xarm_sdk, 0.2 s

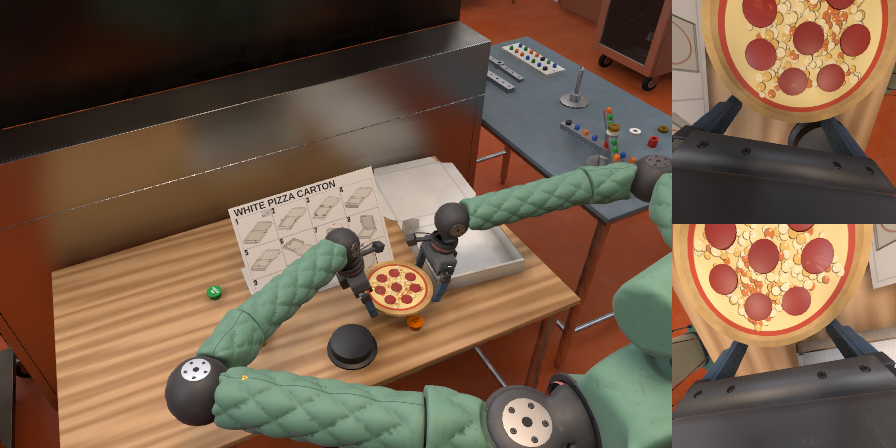R 656 188 895, -2 27 -96, 100 7 0, 110. L 649 360 895, 2 -26 -96, -100 -7 0, 110. Base. Camera -331 587 2023, 75 -12 -65, -22 -97 -6
right.set_servo_cartesian([655.6, 187.6, 894.7, -179.9, -15.8, 93.9])
right.set_gripper_position(850)
left.set_servo_cartesian([649.1, 359.5, 894.7, 180.0, -15.3, -85.9])
left.set_gripper_position(850)
base.move(0.0, 0.0, 0.0)

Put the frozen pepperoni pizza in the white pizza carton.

right.set_servo_cartesian([681.9, 149.4, 895.6, -179.9, -15.9, 93.1])
right.set_gripper_position(848)
left.set_servo_cartesian([674.2, 319.0, 895.9, 180.1, -15.7, -86.6])
